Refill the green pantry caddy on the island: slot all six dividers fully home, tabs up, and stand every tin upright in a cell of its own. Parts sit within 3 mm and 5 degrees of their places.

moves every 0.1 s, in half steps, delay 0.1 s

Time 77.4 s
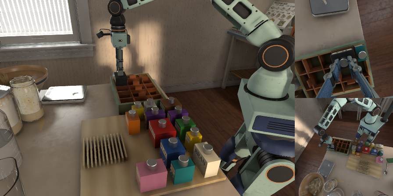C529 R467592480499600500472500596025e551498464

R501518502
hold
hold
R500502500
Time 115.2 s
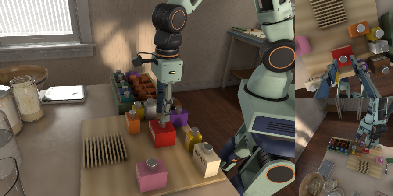C529 R514589386500600501472499596041e573467426

R500500500
hold
R501502502
R501512502
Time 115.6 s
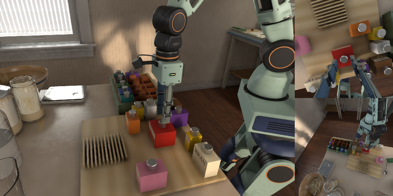C529 R514590386500600500472500596041e572467426

R500522500
R498528501
R500528500
R500520500
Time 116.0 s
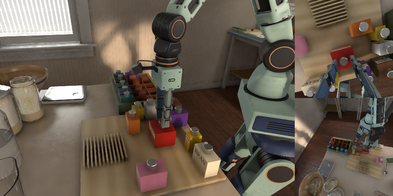C529 R514594386500600500473500596041e570469426

R500510500
hold
hold
R500500500500500500460
hold
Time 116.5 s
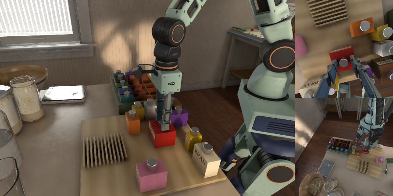C529 R514596386500600500473500596041e568470426

hold
hold
hold
hold
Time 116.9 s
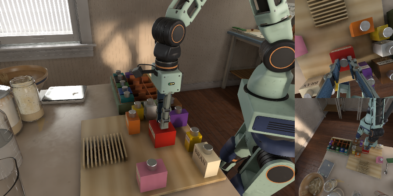C529 R514596386500600500473500596025e568470426

hold
hold
R500478500
R499454503
R495426515
